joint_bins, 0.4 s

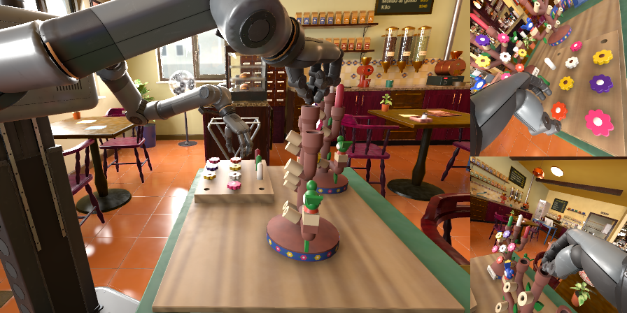R joints 71 18 -32 54 88 -51 -20, 744 97 324, 3 55 -83, 58 67 46, 0, tips 16 41 123, 24 52 125, 6 51 124, -13 41 61. L joints -18 37 17 121 54 -71 -21, 440 423 86, 2 2 -100, -93 38 -1, 58, tips 17 -10 123, 27 -84 124, 6 -84 125, -13 -40 67. Torso joints 712. Base. Camera 825 -409 369, -41 86 -31, 91 42 -2

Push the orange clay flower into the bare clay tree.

128 128 128 128 128 128 128 0 128 128 128 128 128 128 128 128 128 128 128 128 127 124 123 121 126 136 122 112 128 124 128 128 133 128 128 133 128 128 128 128 128 128 128 128
